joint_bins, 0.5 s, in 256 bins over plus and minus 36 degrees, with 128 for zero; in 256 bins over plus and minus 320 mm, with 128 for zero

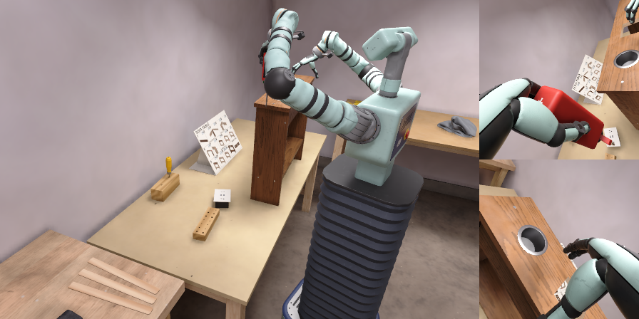R joints 68 70 -27 111 123 -108 57, 441 -224 1376, 1 -3 -100, 85 53 -1, 81, tips 13 -21 98, 18 99 98, 3 100 99. L joints 109 77 -59 106 133 -99 70, 410 169 1498, 5 -8 -100, -92 38 -7, 32, tips 30 -16 104, 15 -63 105, 3 -58 104. Torso joints 439. Base. Camera -287 1286 1787, 52 -71 -47, -80 -60 4

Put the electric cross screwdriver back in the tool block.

128 128 128 128 128 128 129 255 128 128 128 128 128 128 128 128 128 128 129 128 128 128 128 128 54 128 128 128 128 128 128 128 128 128 128 139 140 67
